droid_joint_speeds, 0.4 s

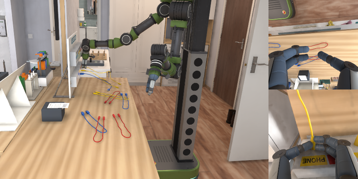R joints 9 45 41 -40 -76 -90, 725 -389 904, 11 0 -99, 1 100 0, 2, tips 0 -10 126, 12 9 130, -12 10 131. L joints 59 1 125 -7 -85 -157, 311 579 1004, 17 -3 -98, 17 99 0, 21, tips 0 19 129, 12 -18 130, -12 -18 130. Torso joints 687. Base. Camera 544 1784 1429, -12 -94 -31, -99 11 5

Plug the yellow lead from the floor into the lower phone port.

[0.00, -0.11, 0.21, 0.02, -0.07, -0.07, 1.00, 0.000, 0.005, -0.005, 0.000, 0.004, 0.006, 0.000, 0.000, 0.000, 0.01, 0.00, 0.00, 0.01, 0.00, 0.00, 0.84, 0.000, 0.000, 0.000, 0.000, 0.000, 0.000, 0.000, 0.000, 0.000, 0.000, 0.001, 0.000, 0.002]
